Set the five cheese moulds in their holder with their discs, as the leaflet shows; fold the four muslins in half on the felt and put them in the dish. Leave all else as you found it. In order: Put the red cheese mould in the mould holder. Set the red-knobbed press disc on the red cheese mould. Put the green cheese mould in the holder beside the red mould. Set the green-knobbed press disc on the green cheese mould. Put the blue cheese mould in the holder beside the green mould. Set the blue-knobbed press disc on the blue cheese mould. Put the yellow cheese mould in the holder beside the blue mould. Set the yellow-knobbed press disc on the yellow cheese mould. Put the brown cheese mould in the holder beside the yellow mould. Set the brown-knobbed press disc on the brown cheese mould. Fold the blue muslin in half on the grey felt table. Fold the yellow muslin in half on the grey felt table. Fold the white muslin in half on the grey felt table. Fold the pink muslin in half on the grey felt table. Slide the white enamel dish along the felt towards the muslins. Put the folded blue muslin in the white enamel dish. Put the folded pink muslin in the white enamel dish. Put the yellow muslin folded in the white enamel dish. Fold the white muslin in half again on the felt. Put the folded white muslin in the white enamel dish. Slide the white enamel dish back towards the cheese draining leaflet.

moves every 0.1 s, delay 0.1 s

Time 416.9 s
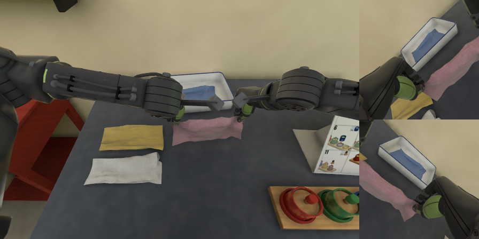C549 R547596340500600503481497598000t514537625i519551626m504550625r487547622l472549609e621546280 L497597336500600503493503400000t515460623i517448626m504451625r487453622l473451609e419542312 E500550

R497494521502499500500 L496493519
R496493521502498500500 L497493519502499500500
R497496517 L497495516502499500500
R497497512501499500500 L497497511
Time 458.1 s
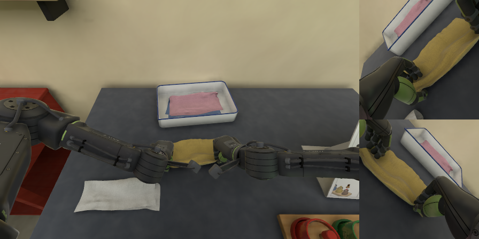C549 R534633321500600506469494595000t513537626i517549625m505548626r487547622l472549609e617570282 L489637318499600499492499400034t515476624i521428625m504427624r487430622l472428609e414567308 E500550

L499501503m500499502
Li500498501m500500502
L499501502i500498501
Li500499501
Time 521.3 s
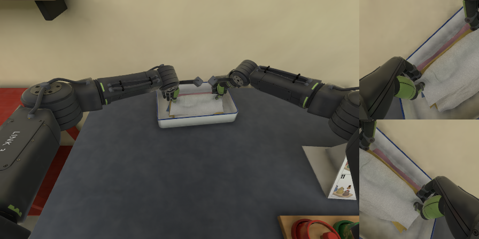C549 R542624392500600501475499597000t516543622i521557625m504557625r488553622l472554609e593560305 L493625386500600501499501400000t517457622i521442625m504442625r487447622l472445609e432562314 E500550

R498511512499501500500 L498511512500500500500
R498511510 L498511511
R498510507 L498510507
R499507504 L499507504500500500500
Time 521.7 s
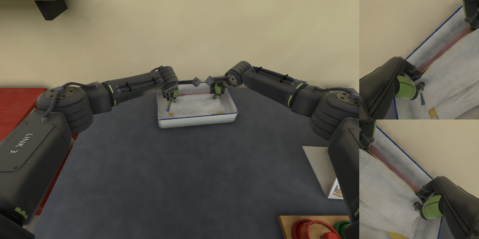C549 R541630397499600499475500597000t516543622i521557625m504557625r488553622l472554609e585564308 L492630391499600500499500400000t517457622i521442625m504442625r487447622l472445609e437565314 E500550

R500502502 L499503501
hold
R499499498
hold
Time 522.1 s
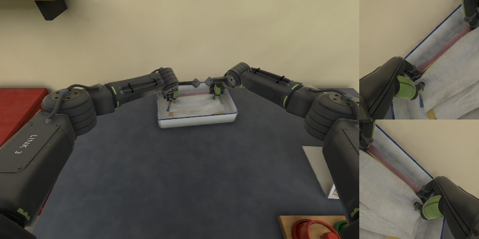C549 R541631398499600500475500597000t516543622i521557625m504557625r488553622l472554609e583565309 L492632392499600500499500400000t517457622i521442625m504442625r487447622l472445609e439566314 E500550

hold
hold
hold
hold
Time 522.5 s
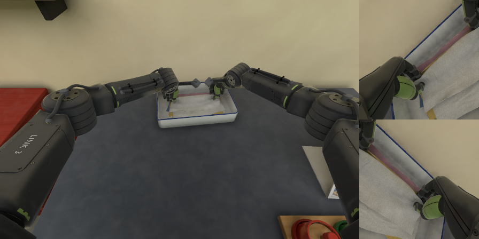C549 R541631398500600500475500597000t516543622i521557625m504557625r488553622l472554609e583565309 L492632392499600500499500400000t517457622i521442625m504442625r487447622l472445609e439566314 E500550

hold
R499500499 L499500499
R499502499 L499502499
R499504499 L500504499
R500504498 L500504499
hold
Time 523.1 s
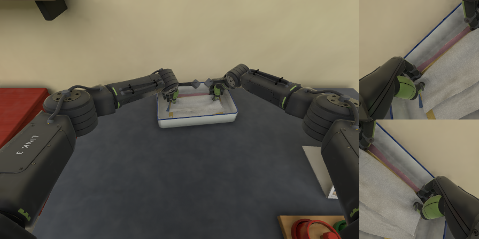C549 R541633398499600500475500597000t516543622i521557625m504557625r488553622l472554609e583566309 L492633392499600500499500400000t517456622i521442625m504442625r487447622l472445609e439567314 E500550

hold
hold
R500499499500497500500t501510496i499491497m500496498r500500499l500501500 L500501497500498500500t500491497i499509497m500504499r500499500l500499500
R501499498501494500500t500501499i500497498m500500499r500505500l499505500 L500501495500495500500t499502500i500502499m500498500r500493500l499493500e504498501
R501499497501493500500t500491502i500504500m500505500r500510500l499510500 L500502495500494500500t499514502i500493500m500492500r500489500l500488500
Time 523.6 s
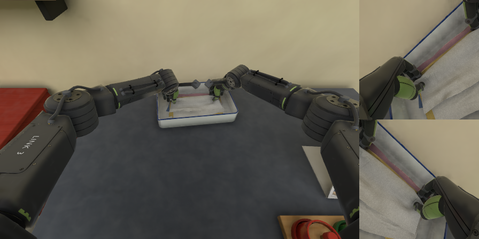C549 R541633398499600500474500596000t515543622i521557625m504557625r488553622l472554609e583567309 L492633392500600500500500400000t517456622i521441625m504442625r487447622l472445609e440567314 E500550

R501499497501493500500t500487502i500507500m500507500r500511500l500510500 L501501495500495500500t499518502i500490500m500490500r501492499l500487500
R501499497501493500500t499486503i500508501m500507501l500508500e500501501 L501500495501495500500t499516502i500490501r500491500
R501498497500493500500t499493501i500504500m500503500l501504500 L500498495501495500500t499508501r500493500l500495500
R501498497500493500500i500501500m500501500r500501500 L499499496500495500500m500498501
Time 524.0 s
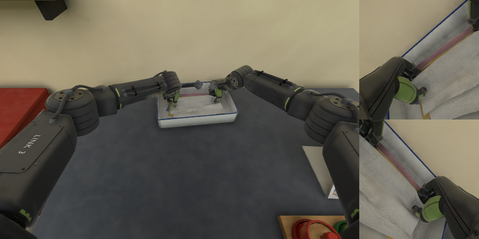C549 R542633397499600501464499593017t515532624i521563625m504564625r488564622l472565609e584567308 L492634391499600501508501400024t515472624i521433625m504433625r488436621l472431609e440566314 E500550

R500499497501494500500 L500499496500495500500
R500499498501496500500 Lt500501500
Lm500501500
hold
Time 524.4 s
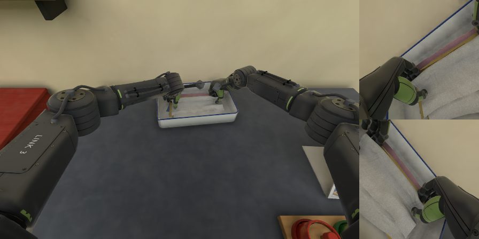C549 R543633397499600502456498590020t515530624i521565625m504564625r488565622l473567609e585568307 L493634390499600501515501401028t515475624i521432626m504431626r488431621l472429609e441566314 E500550

hold
hold
Rt500499500 L500499498501499500500t501507501i500494500m500494500r500494500l500494500
L500499497501497500500t501510501i500493500m500493500r500493500l500493500
L500499496500497500500t501510501
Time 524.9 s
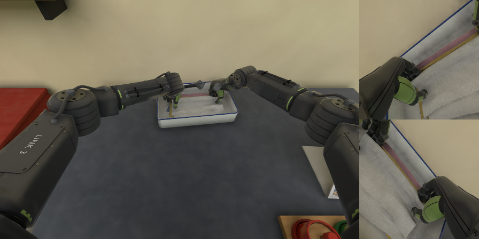C549 R543633397499600502455498589020t515529624i521564625m504564625r488565622l473567609e585568307 L493634390499600501515501401030t515476624i521430626m504431626r488430621l472428609e441566314 E500550

L500499497500497500500t500508500
L500499497500497500500
Rt500500501 L500499497500497500500t500503499
L501499497500497500500t500501500
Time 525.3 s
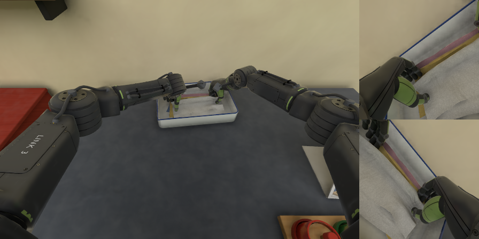C549 R542633397499600502455498589020t515529624i521564625m504564625r488565622l473567609e585568307 L493634389499600501520501402046t515485625i521425626m504425626r488424621l472423609e442567314 E500550

L501499497500497500500t500499500
Lt500498500
Rt501500500 Lt500497500
hold
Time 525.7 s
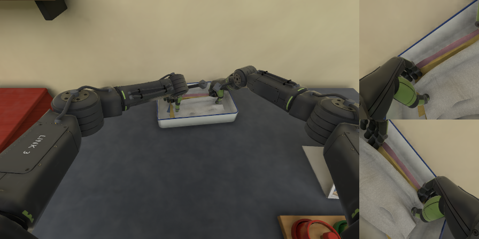C549 R542633397499600502455498589020t515530625i521564625m504564625r488565622l473567609e585568307 L494634388499600501524501403045t515484625i521425626m504425626r488424621l472423609e443567314 E500550

Lt500497500
hold
R499498498 Lt500497500
R499495498t500499499 L499495499
R499491498 L499491499t501498500
R499487499 L498487500
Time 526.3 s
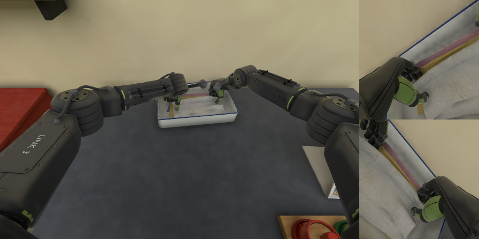C549 R543632397499600502455498589020t516529624i521564625m504564625r488565622l473567609e585567307 L494633388499600501524501403041t515481625i521425626m504425626r488424621l472423609e443566314 E500550

R499484500 L498484500t500501500
R499482503 L499482502
R498482504 L499482504
R498482503 L499483503
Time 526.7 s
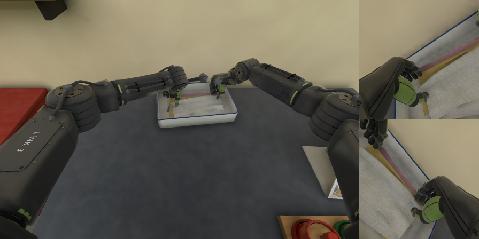C549 R542626398499600502455498589021t515529624i521564625m504564625r488565622l473567609e586565308 L493627389499600501524501403042t515481625i521425626m504425626r488424621l472423609e442564314 E500550

R499482501 L499482501e500489501
R499482499 L499482499
R499482498 L499482499
R500485498 L499486499
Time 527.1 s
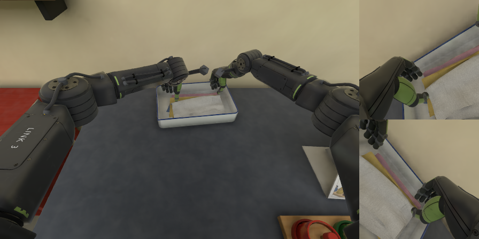C549 R542619399499600502455498589021t515529624i521564625m504564625r488565622l473567609e586562308 L493619390499600501524501403042t515482625i521425626m504425626r488424621l472423609e441559315 E500550

R500488499e498493503 L499489499
hold
L499497499
R499499498
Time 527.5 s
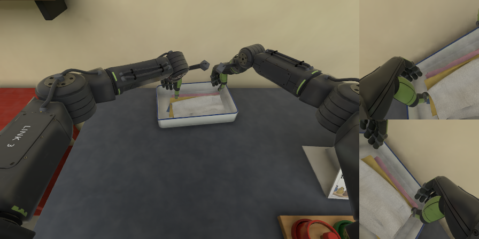C549 R542615399499600502455498589021t515529624i521564625m504564625r488565622l473567609e586559308 L493616390499600501524501403042t515482625i521425626m504425626r488424621l472423609e441557315 E500550

hold
R499498497t500496500i500504500m500504500r500504500l500504500 L499498498500501500500t500495500i500506500m500506500r500505500l500505500
R499496493500502500500 L497498498501504500500
R500494487499503500500 L495497497501507501500t500495500i500506500m500506500r500505500
R501492479499505500500 L493497496501511502500m500501499r500504500l501503500
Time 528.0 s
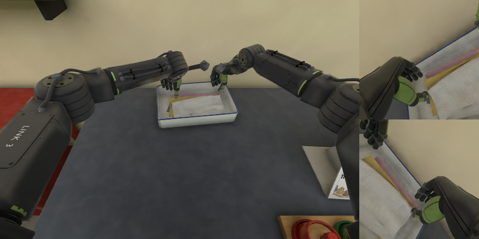C549 R542615398499600502456498590026t515526624i521567625m504567625r488568622l473570609e588558308 L493616390499600502521502402034t515478625i521429626m504429626r488428621l472426609e440557315 E500550

R501491473500506500500 L491496496502515503500t500492498i500505499m500502499r500502500
R501490470500507500500 L490495496502517503500t500498499i500502499
R500490471499507500500 L490495496502517503500t500499500i500499500m500500501
R500492471499507500500e515490490 L491496496501517502500t500502501e482496497
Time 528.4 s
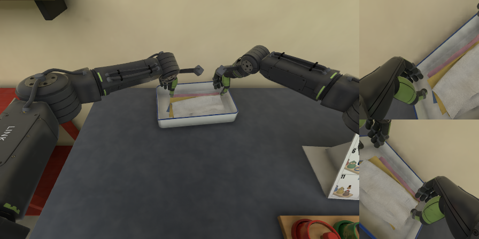C549 R543611388499600502464498593028t515525624i521568625m504568625r488569622l473571609e597555303 L490614389495600504501504400024t515472623i521434625m504432625r488431621l473429609e431556314 E500550

R500492472499507500500 L491497496501517502500e482495496
R500491471499506500500 L490497496502517503500
R500491471499506500500 L490498496502517503500
R500492471499506500500 L491498496502517503500
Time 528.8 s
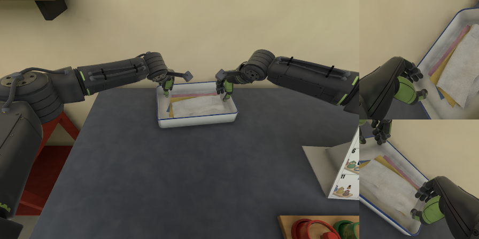C549 R544608376499600501474499597028t515525624i521568625m504568625r488569622l473571609e605551298 L486614388493599508475506403028t515474624i521431625m504431626r488431621l473429609e423555313 E500550

R499493471499505500500 L492498496502516502500
R499493471499504500500 L491499495502516502500
R499493471499504500500 L491499495503517502500
R499493471500505500500 L491499495503517501500
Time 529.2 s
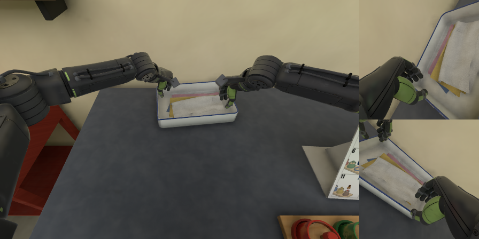C549 R544606364499600500482500598028t515525624i521568625m504568625r488569622l473571609e610550293 L482613387491599513451507413028t515474624i521431625m504431626r488431621l473429609e416555311 E500550

R499493471500505500500e508495493 L491499496503517501500
R499493471499504500500e506495494 L491499496503517501500
R499493471499504499500e506497494 L492499495503517502500
R498494471500505500500 L492499495503517502500
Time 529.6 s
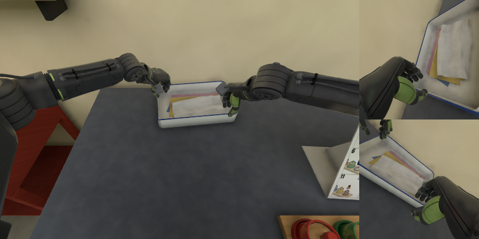C549 R544603352499600500489500599028t515525624i521568625m504568625r488569622l473571609e614549289 L479613386494598520430510429028t515474624i521431625m504431626r488431621l473429609e410555308 E500550

R498495471500505500500 L491499496503517502500
R498495470499504500500 L492500496503517501500
R498495471499504500500e503496496 L492499496503516501500
R498496477500504500500e502496498 L493499496503513502500
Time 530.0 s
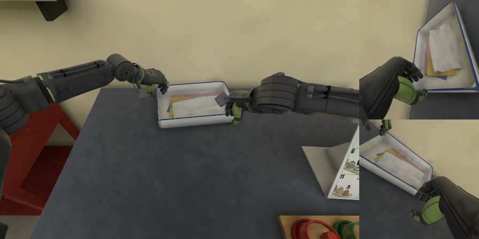C549 R543601340499600500496500600028t515525624i521568625m504568625r488569622l473571609e616549286 L476614384497597525415511449028t515474624i521431625m504431626r488431621l473429609e406557306 E500550

R498497483500503500500e500496500 L495499497502510501500
R499498491e498498501 L498499498501506500500
R500498497e499500501 L499499499e501499501
hold
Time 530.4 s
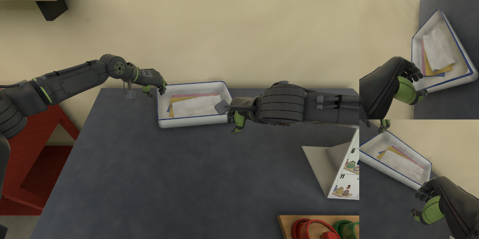C549 R543600332499600501501499600028t515525624i521568625m504568625r488569622l473571609e617547286 L474613384500596528408511463028t515474624i521431625m504431626r488431621l473429609e405559305 E500550

hold
hold
L497499499500499501500 B499499498
L492499501 B497498496
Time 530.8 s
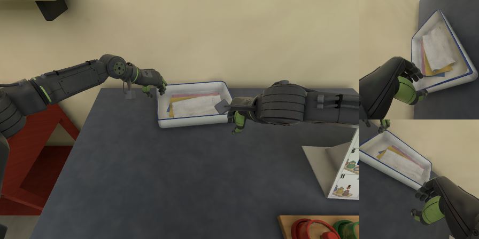C549 R543600332499600500500500600028t515525624i521568625m504568625r488569622l473571609e617548285 L474613384500596528408511463028t515474624i521431625m504431626r488431621l473429609e405559305 E500550

L488498502500498500500 B495497493
R500499498 L484498503 B493496489
L480498504500497500500 B492495486
L476499505500496500500 B490494484
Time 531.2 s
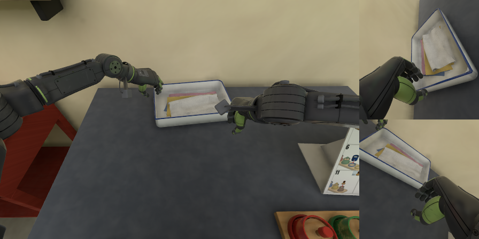C549 R543600332499600500500500600028t515525624i521568625m504568625r488569622l473571609e617548285 L469613385499596528408510461028t515474624i521431625m504431626r488431621l473429609e403559303 E500550

L474499506500496500500 B489493483
L472499506500497500500 B488492481
L469499506500496500500 B487492480
L469499506500496500500e493499495 B487492479
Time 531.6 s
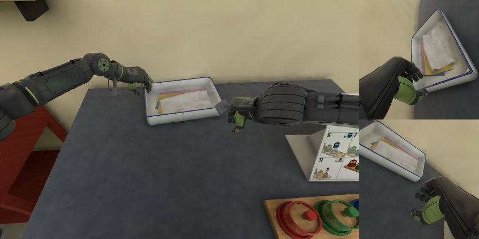C549 R543600332499600500500500600028t515525624i521568625m504568625r488569622l473571609e617548285 L458613388497596527411510456028t515474624i521431625m504431626r488431621l473429609e400560301 E500550

L468499505500496500500 B487492479
L469498505501496500500 B487492479
L469499504500495501500 B487493480
L472499503500496501500 B488493482
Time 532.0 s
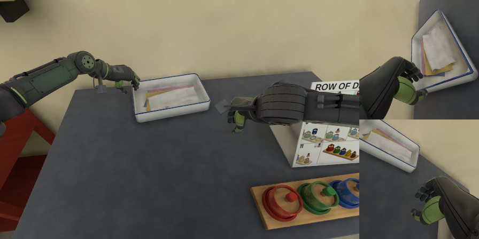C549 R543600332499600500500500600028t515525624i521568625m504568625r488569622l473571609e617548285 L444613390496596528414511451028t515474624i521431625m504431626r488431621l473429609e396560298 E500550

L475499503500497500500 B490494484
L478499502500497500500 B491494486
L482499502500497500500 B492495488
L486499501 B494496491
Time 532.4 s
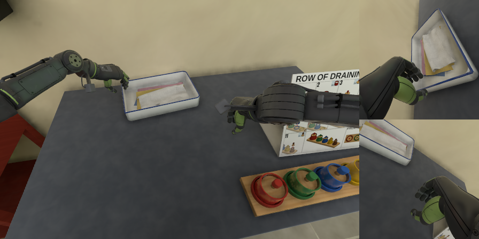C549 R543600333499600500500500600028t515525624i521568625m504568625r488569622l473571609e617548286 L433613392494596527416510446028t515474624i521431625m504431626r488431621l473429609e394561297 E500550

L492499499 B496498494
L495499499 B498499497
L497499498
L497499497500499500500 B501500499
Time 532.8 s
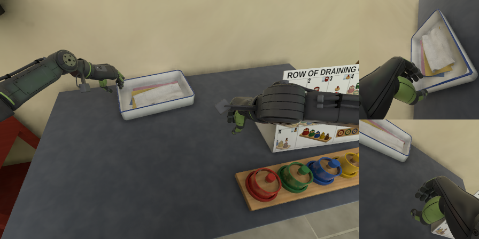C549 R543600333499600500500500600028t515525624i521568625m504568625r488569622l473571609e617548286 L428613392494596527417510445028t515474624i521431625m504431626r488431621l473429609e393561296 E500550

L497499497 B501500497
L496498496 B501499496
L495498495500499500500 B501499495
L493498494 B501499494
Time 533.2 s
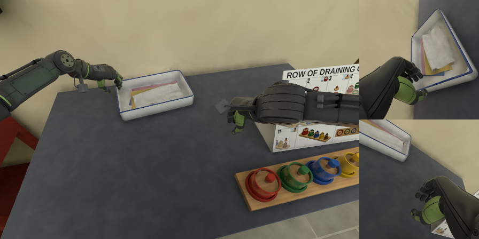C549 R543600332499600500500500600028t515525624i521568625m504568625r488569622l473571609e618548285 L427613391493596527418510444028t515474624i521431625m504431626r488431621l473429609e392561295 E500550

L491499494500498500500e494497494 B501499493
L489499493e493497493 B502498492
L488499492500498500500e493498494 B502498491
L487499492500498500500 B502498490
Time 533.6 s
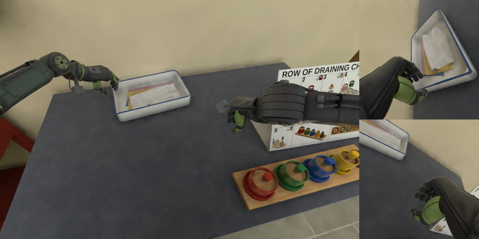C549 R543600332499600500500500600028t515525624i521568625m504568625r488569622l473571609e618548286 L423613389493596527419510442028t515474624i521431625m504431626r488431621l473429609e389560292 E500550

L486499491500498500500 B502498489
L484499489501498500500 B502498488
L483499488500497500500 B503497487
L482499487500497500500 B503497485
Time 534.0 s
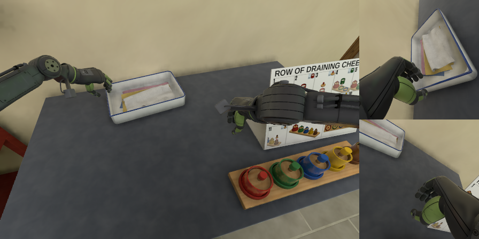C549 R543600332499600500500500600028t515525624i521568625m504568625r488569622l473571609e617548285 L416614385492596527421510440028t515474624i521431625m504431626r488431621l473429609e385560287 E500550

L482498487500497500500 B503497484
L481498486500497500500 B503497484
L479499485500496500500 B503497484
L478499484500496500500 B503497482
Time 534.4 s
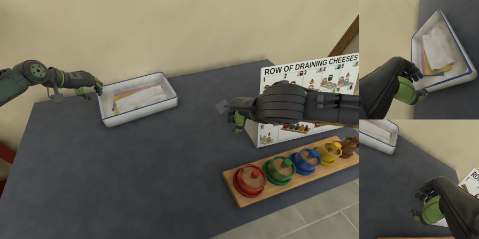C549 R543600332499600500500500600028t515525624i521568625m504568625r488569622l473571609e617548286 L408613380491596526424510436028t515474624i521431625m504431626r488431621l473429609e380559281 E500550

L477499483500497500500 B504496481
L477499482500496500500 B504496481
L477499482500496500500 B504496480
L477498480500496500500 B504496479
